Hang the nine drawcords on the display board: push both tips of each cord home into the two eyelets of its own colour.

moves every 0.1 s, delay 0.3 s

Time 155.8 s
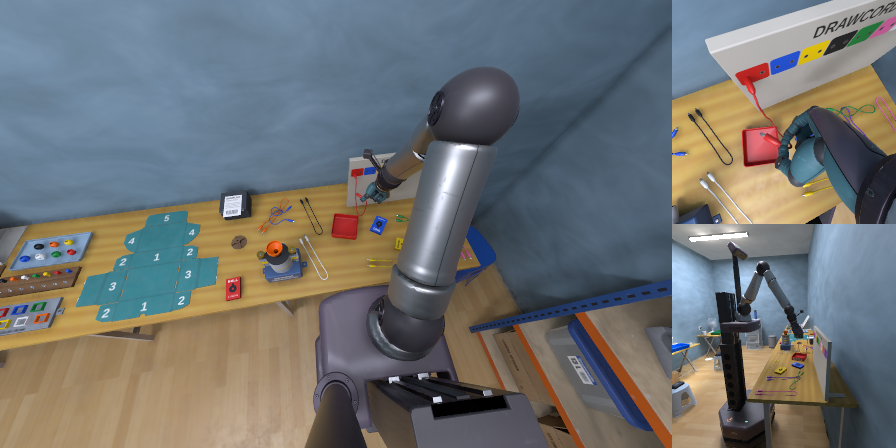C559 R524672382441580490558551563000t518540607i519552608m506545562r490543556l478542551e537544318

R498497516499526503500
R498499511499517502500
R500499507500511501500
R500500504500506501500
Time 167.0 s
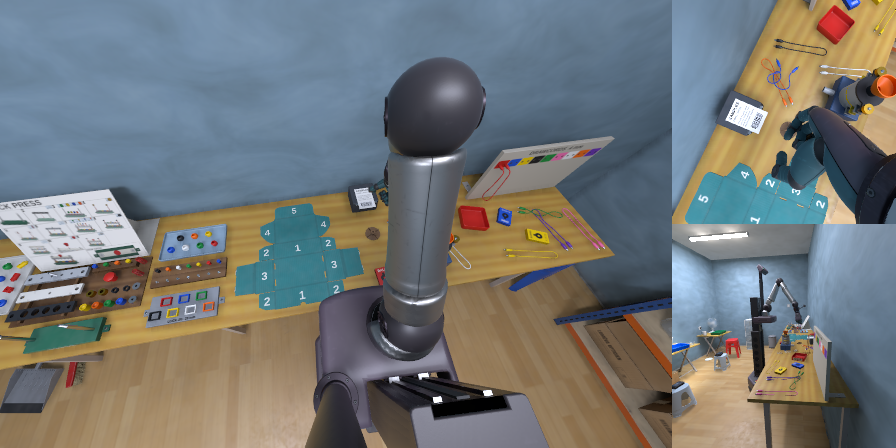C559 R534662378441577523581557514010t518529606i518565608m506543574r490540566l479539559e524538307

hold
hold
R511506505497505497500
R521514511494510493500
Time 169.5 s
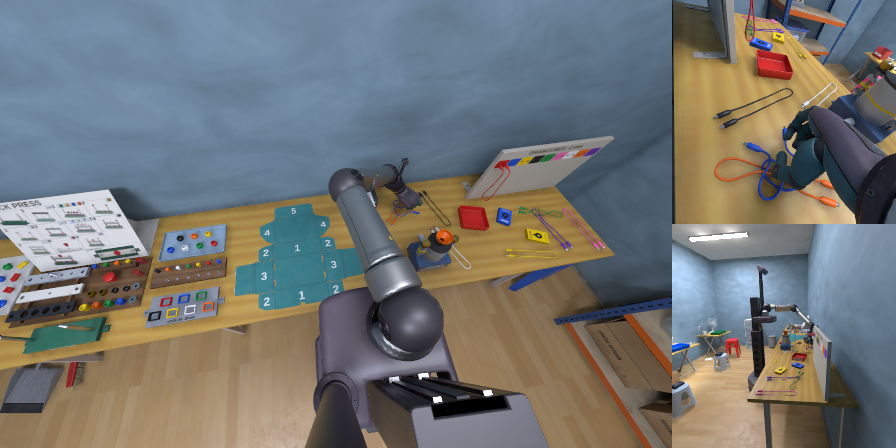C559 R584714407519595526582500442010t518529606i518565608m506543574r490540566l479539559e505618349

R501481493
R502474490
R503463486
R504450482
R504440478
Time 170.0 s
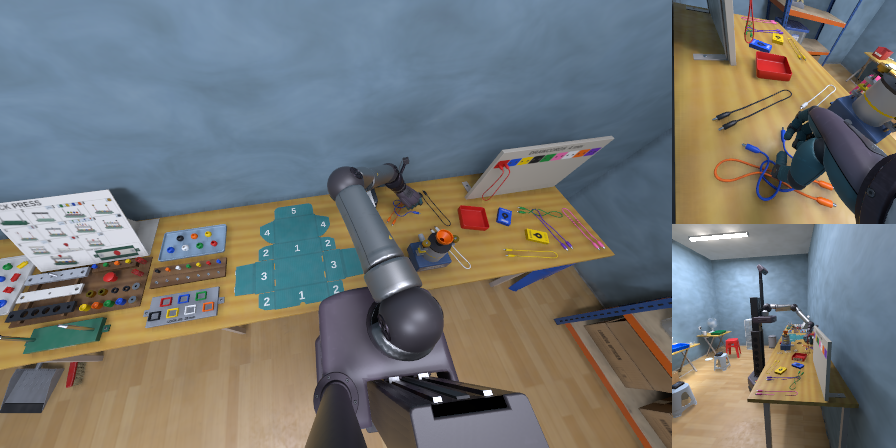C559 R584710406519595526582500442010t518529606i518565608m506543574r490540566l479539559e504613348

R505435476
R504440477
R504449481
R502467487
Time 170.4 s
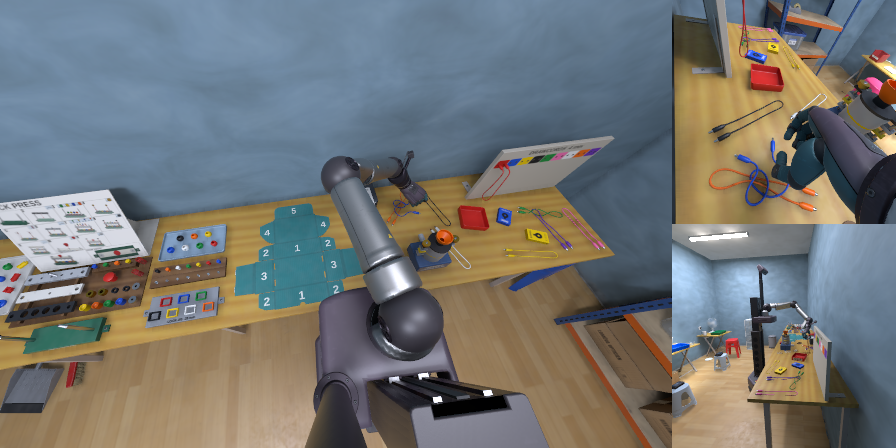C559 R585695401519594527582500442010t518529606i518565608m506543574r490540566l479539559e499599345

R502482493
hold
hold
hold
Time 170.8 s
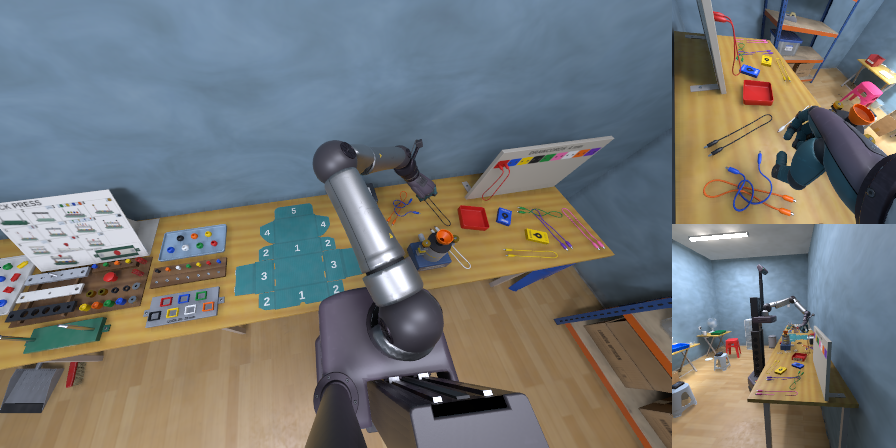C559 R586680396519595527582500442010t518529606i518565608m506543574r490540566l479539559e497588341

B500499500
B498494500
B493484500
B488471500
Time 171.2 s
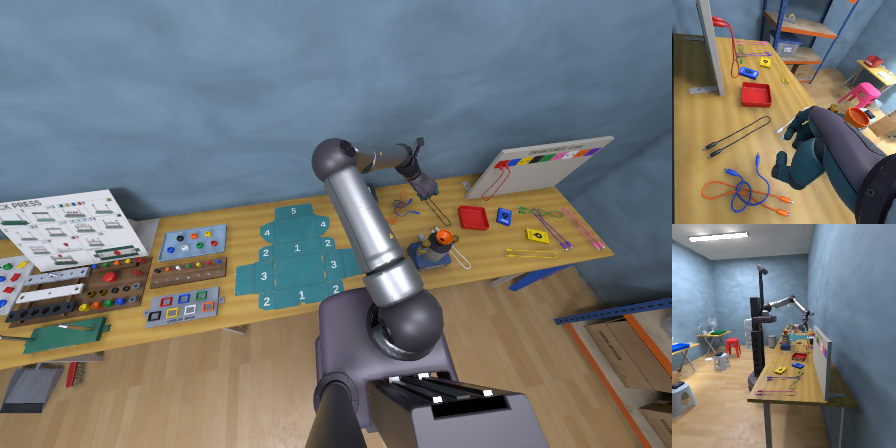C559 R586679395519595526582500442010t518529606i518565608m506543574r490540566l479539559e497588341

B484459500
B481450500
B478443500
B476439500
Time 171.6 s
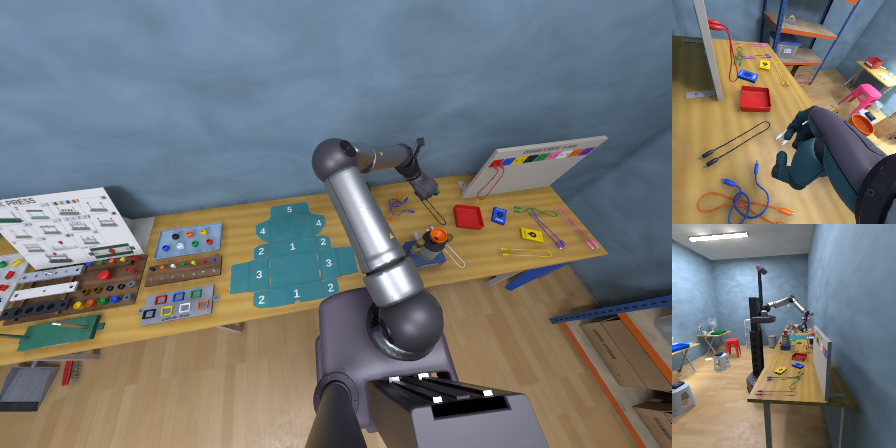C559 R587679395519595526582500442010t518529606i518565608m506543574r490540566l479539559e496588342

B475437500
B476438500
B477441500
B480447500
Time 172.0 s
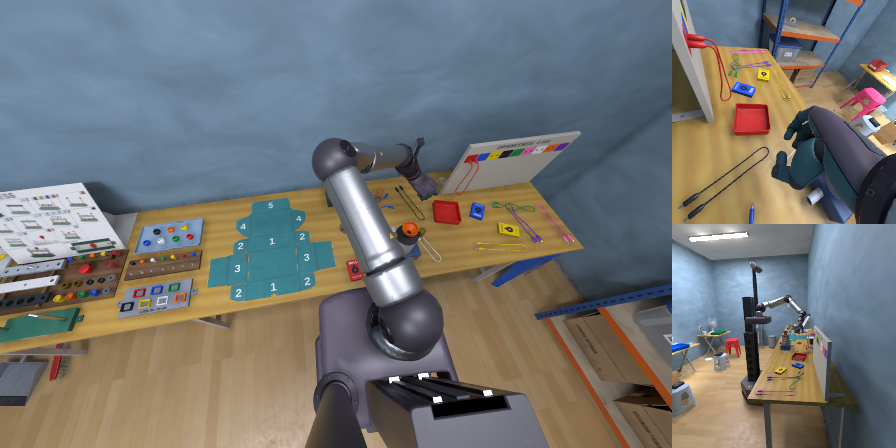C559 R586679395519595526582500442010t518529606i518565608m506543574r490540566l479539559e497588341

B483455500
B487466500
B490477500
B495489500
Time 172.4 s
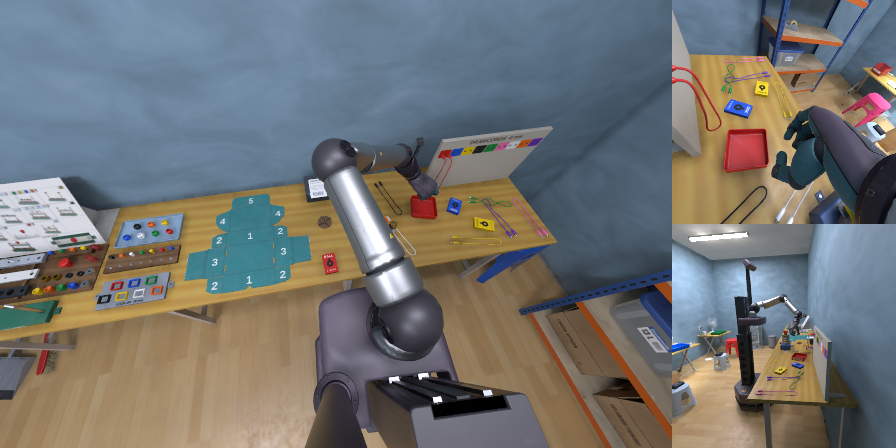C559 R586679395519595526582500442010t518529606i518565608m506543574r490540566l479539559e494588342

B500493500
B505486500
B508471500
B511457501
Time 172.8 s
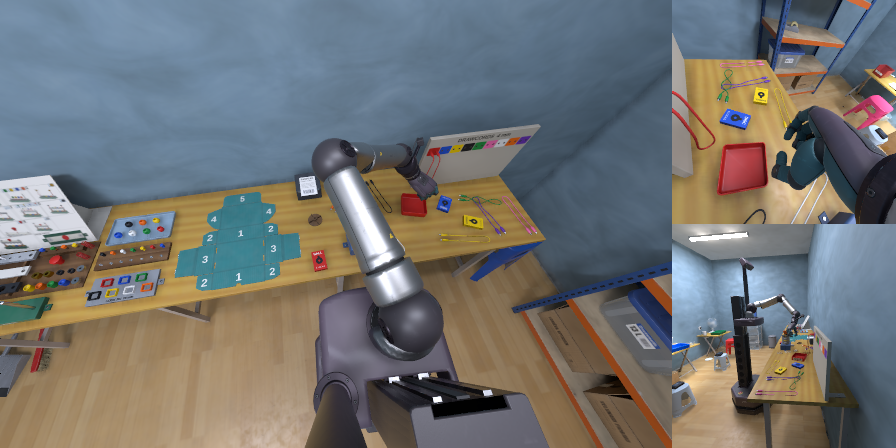C559 R586679396519595526582500442010t518529606i518565608m506543574r490540566l479539559e497588342

B513447501
B515440501
B516436500
B516436500
